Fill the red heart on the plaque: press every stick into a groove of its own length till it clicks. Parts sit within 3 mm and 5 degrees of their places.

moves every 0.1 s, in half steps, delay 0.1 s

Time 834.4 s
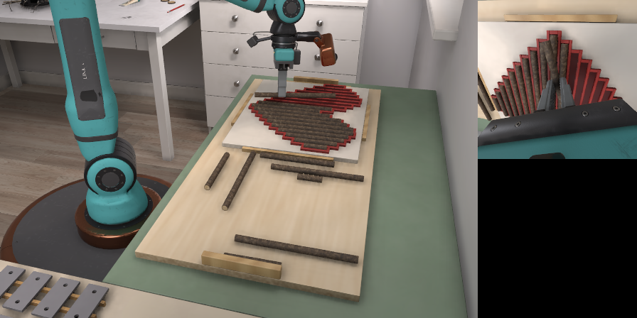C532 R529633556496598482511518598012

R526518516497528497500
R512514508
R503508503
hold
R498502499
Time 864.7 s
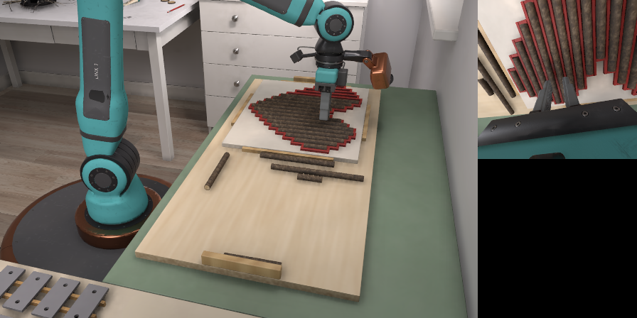C532 R550632517497600491528510595022

R488498357507500498500
R488500357507500498500
R488502359507500498500
R488508367507500498500
R490514380505500497500
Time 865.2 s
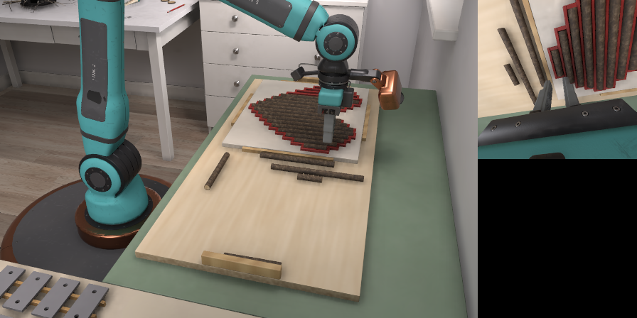C532 R548633487499600497528503596022

R491520405505500497500
R493520431
R496518459
R497514480
R498510493
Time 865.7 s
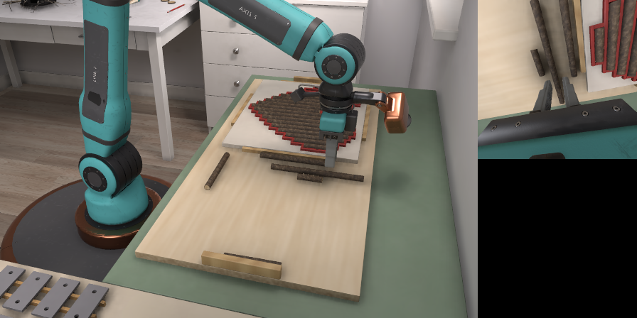C532 R547636471500600500528500596022

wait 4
R498498501
hold
R497498503
hold
hold
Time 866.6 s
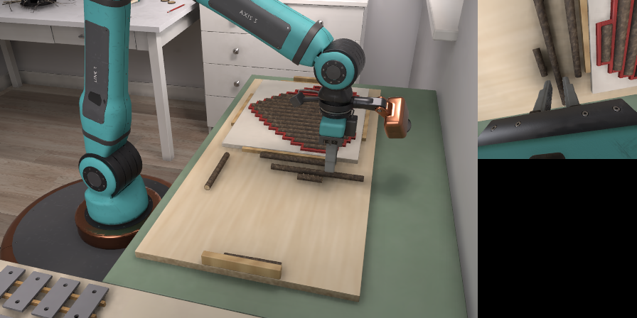C532 R546638471500600500528500596022

R493498504500500500497
R485496508
R471494512
R461494518500498500500
R462494516
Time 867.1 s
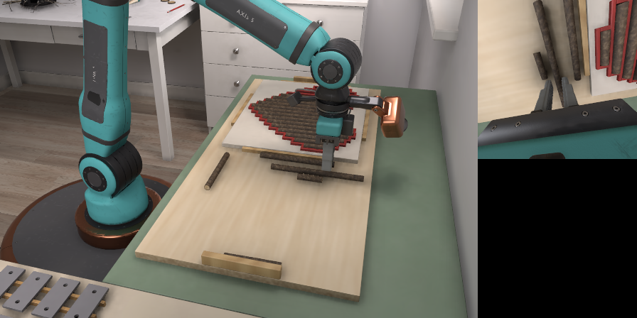C532 R543638472500600500528500596019

R469494514
R481498507
hold
R495500503
R497500503
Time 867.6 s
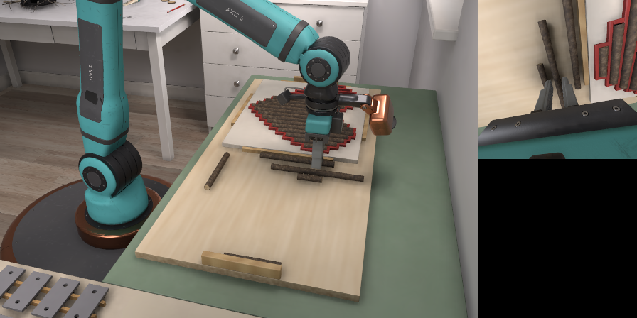C532 R540637474500600500528500596019

hold
hold
hold
R498506499
R498516499
R498524499
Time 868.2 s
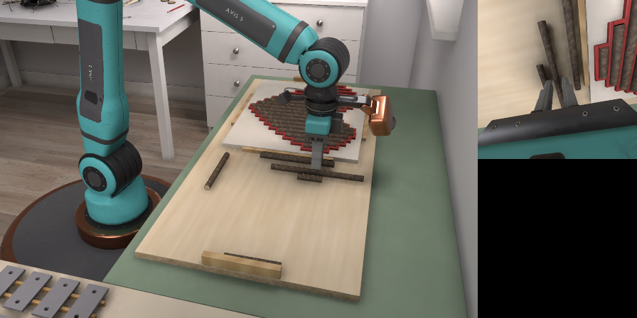C532 R540638474500600500528500596019

R498524501
R498520501
R498514501
R498508501
hold
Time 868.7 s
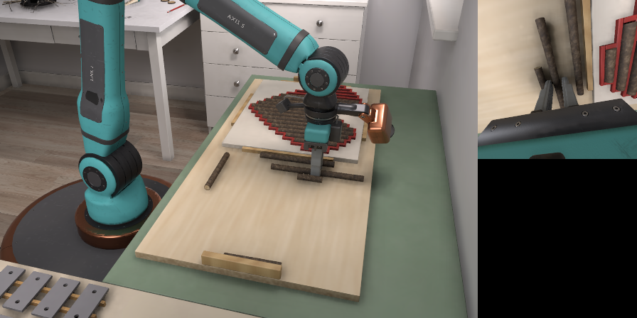C532 R539643474500600500528500596019

hold
R498498501500500500481
hold
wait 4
R499488502
R499478502
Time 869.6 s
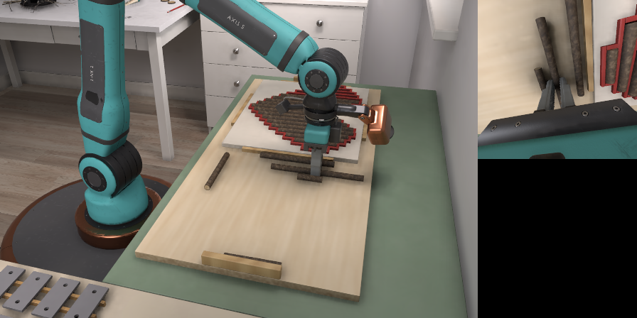C532 R539643474500600500528500596012

R499460502
R498448506
R501442519
R506444537498500499500
R510456565496500501500
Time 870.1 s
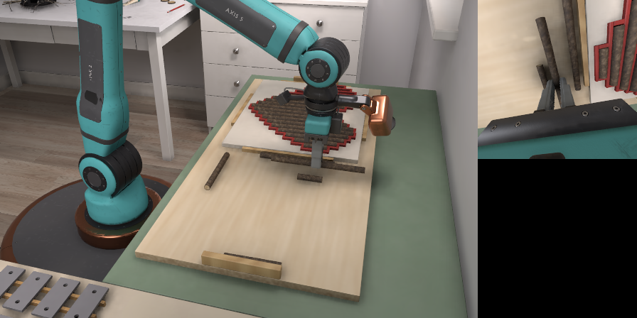C532 R540636475500600500528500596012

R514470592494500500500
R519484618493500502500
R522492636493500502500
R525496647493500502500
R526496652493502502500
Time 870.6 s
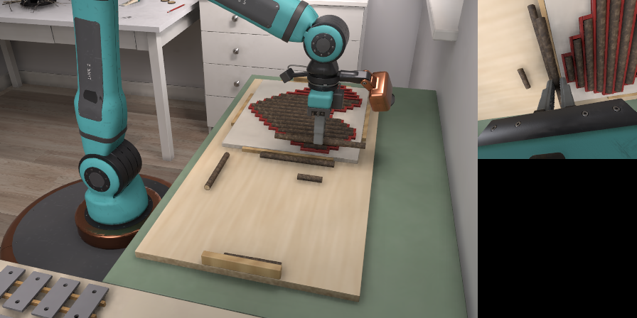C532 R543631491499600496528504596012

R526496652491500502500
R526498652491500502500
R526498652491500502500
R526498652493500502500
R526498652493502502500
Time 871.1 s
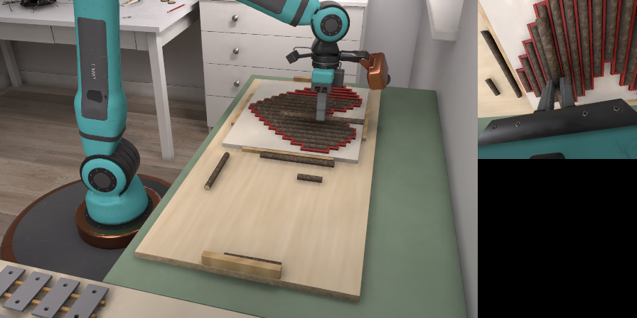C532 R549631522497599489528511595012

R524498651493500502500
R526500652493500502500
R524502649493500502500
R523508640493500502500
R521512625
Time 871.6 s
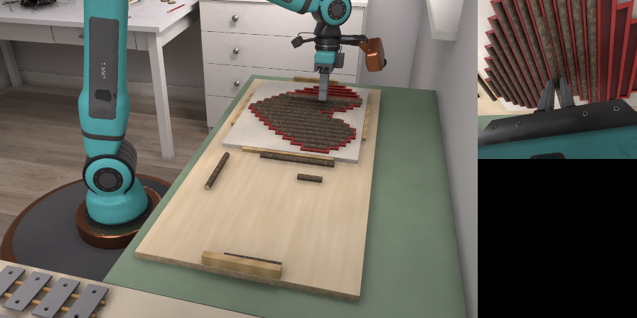C532 R553631548496599484528516595012

R516518599496500501500
R512520572
R508518544
R503514524
R500510508
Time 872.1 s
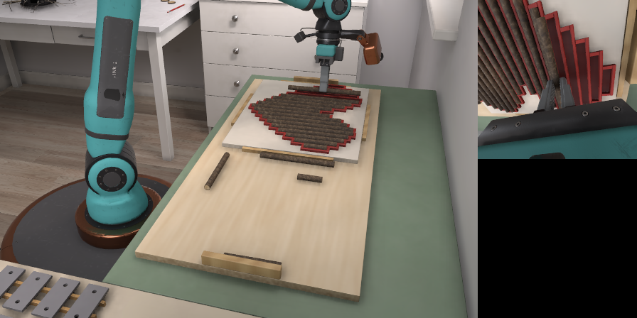C532 R557635567495598481527520594012

hold
hold
hold
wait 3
R501498496
hold
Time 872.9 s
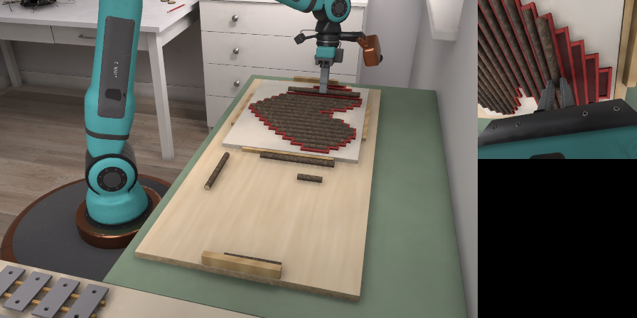C532 R557636569495598481528520594012

hold
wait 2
R498504499
R498512499
R498514499
R498512499
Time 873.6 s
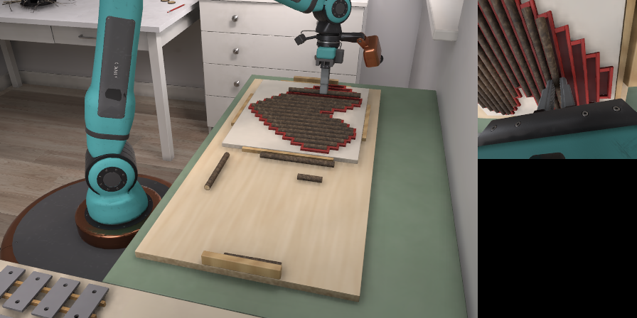C532 R557637568495598481528520594012

R498506499
R498502499500500500510
R498502499500500500506
hold
hold
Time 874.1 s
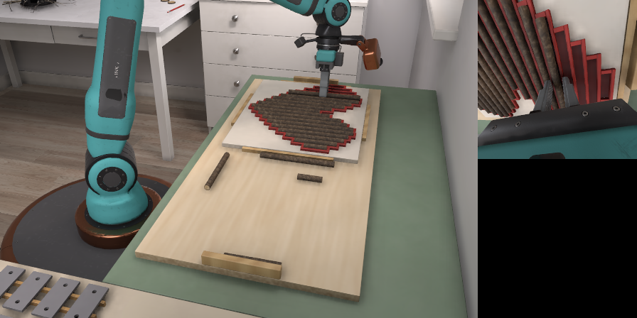C532 R557639568495598481527520594018

R498496499
R498486501
R499474504500500500500
R499470504
R499476502
hold
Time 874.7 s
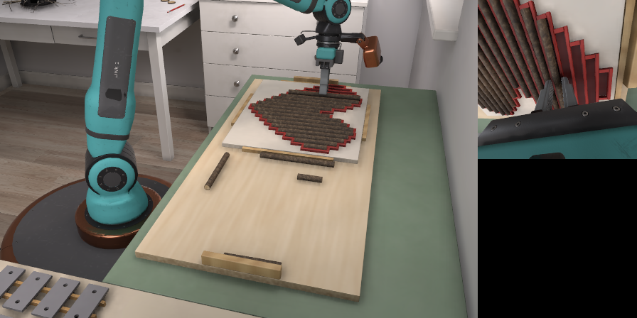C532 R557636569495598481527520594018

R500496500500500500482
R499504498
R499510498
R497520495
R496526493
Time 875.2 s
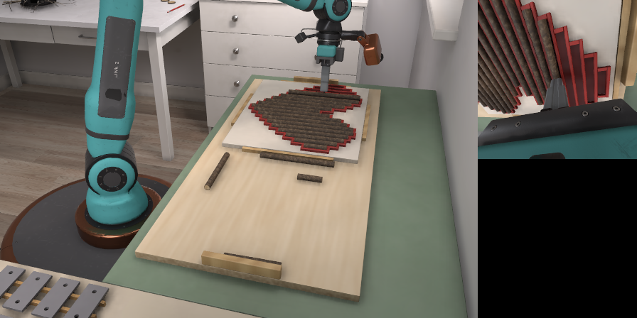C532 R557636569495598481527520594000

R496526493
R496526493
hold
R497520495
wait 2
R497514495
R498506493
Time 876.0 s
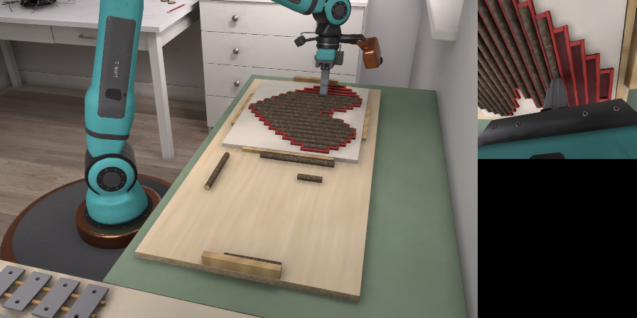C532 R557638569495598481527520594000

R496492493
R493478488
R483468474
R470460460502500499500
R452466436505500497500
R438476415507500498500
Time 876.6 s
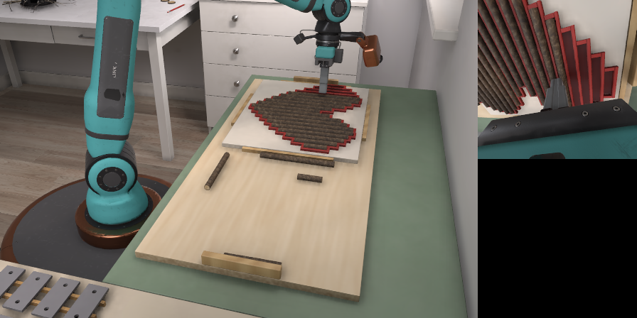C532 R555634565495598481528519594000

R425486394509500498500
R420492384509500498500
R415496379509502497500
R412498376509502497500
R412498376507502496500
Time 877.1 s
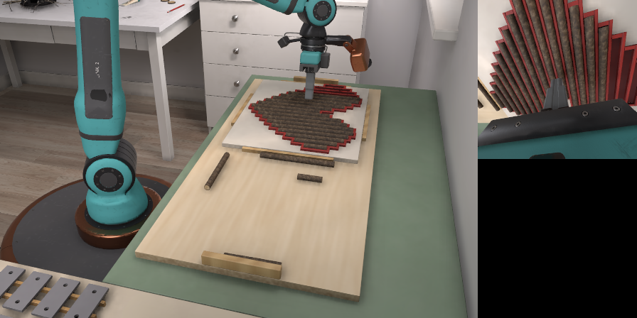C532 R541632544496599487528513595000

R410498375507500498500
R412498376507500498500
R412498376509500498500
R412498376509500498500
R411500378509500498500
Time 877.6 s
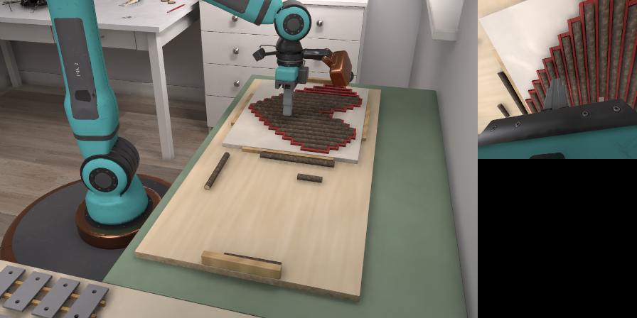C532 R524632521498600494529507596000

R415500381507500498500
R419504388507500498500
R432508405505500497500
R445514425
R465518450502500499500
